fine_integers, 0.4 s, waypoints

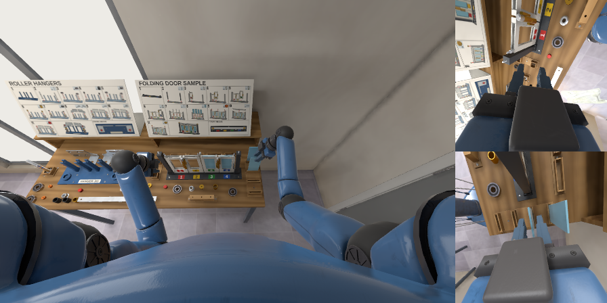R 548 -162 179, 0 41 -91, 100 0 0, 24. L 434 324 294, 39 0 -92, -92 -1 -39, 30. Base. Head 0 58. Camera 99 0 956, 53 0 -85, 0 -100 0
54763,-16232,17935,-19859,-19951,-4192,2391,43426,32407,29350,-20108,19947,-4123,3021,0,0,0,-6,10119

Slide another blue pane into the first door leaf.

54739,-16317,17944,-19886,-19975,-4154,0,43474,32321,29304,-20164,19861,-4025,3021,28,24,4,-71,10143
